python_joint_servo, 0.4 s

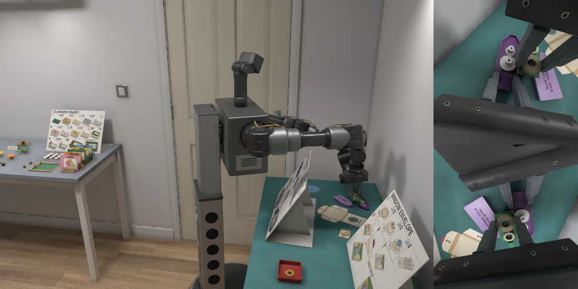R joints 91 8 -114 71 -68 9 68, 591 -112 49, 0 0 -100, 100 -5 0, 34. L joints 70 -2 -84 36 -53 22 33, 628 -80 17, -3 -71 -71, -100 4 0, 27. Torso joints 733. Base. Camera -317 -1623 942, 14 93 -35, 99 -16 -3
right.servo_j([1.596, 0.135, -1.988, 1.242, -1.184, 0.154, 1.180])
right.gripper.move(0.034)
left.servo_j([1.219, -0.028, -1.471, 0.630, -0.920, 0.381, 0.585])
left.gripper.move(0.027)
torso.move(0.733)
base.move(0.000, 0.000, 0.000)

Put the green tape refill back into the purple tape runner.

right.servo_j([1.571, 0.094, -2.033, 1.039, -1.153, 0.232, 1.044])
right.gripper.move(0.000)
left.servo_j([1.219, -0.027, -1.470, 0.633, -0.920, 0.379, 0.585])
left.gripper.move(0.000)
